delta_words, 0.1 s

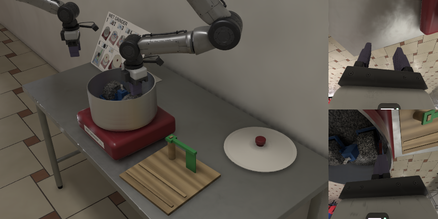R -135 736 1256, 0 100 0, 59 0 -81, 0. L -422 724 1601, 0 100 -1, 9 -1 -100, 56. Base. Camera 987, -2 55 84, 100 4 0

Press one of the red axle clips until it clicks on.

R right 0 tipaway 0 open 1 L right 0 B500500500
